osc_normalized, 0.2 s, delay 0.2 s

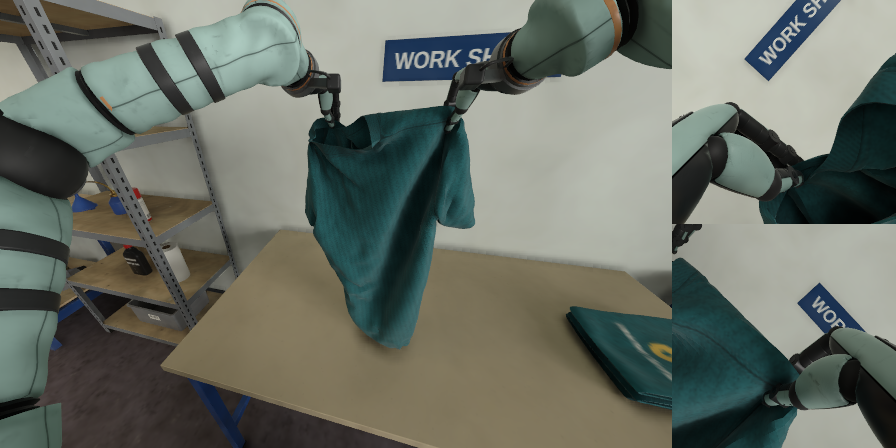R 560 12 661, 45 21 -87, 79 36 50, 0, tips 13 36 106, 19 43 106, 3 39 105. L 569 231 661, 50 -1 -87, -87 0 -50, 0, tips 11 -33 104, 18 -43 106, 3 -49 104. Base. Head 22 28. Camera 96 35 707, 80 33 -50, 37 -93 -1

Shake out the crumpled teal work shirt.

[0.000, 0.000, 0.000, 0.000, 0.000, 0.000, 1.00, 0.000, 0.000, 0.000, 0.000, 0.000, 0.000, 0.000, 0.000, 0.000, 0.000, 0.000, 0.000, 0.000, 0.000, 0.000, 1.00, 0.000, 0.000, 0.000, 0.000, 0.000, 0.000, 0.000, 0.000, 0.000, 0.000, 0.000, 0.000, 0.000, 0.000]
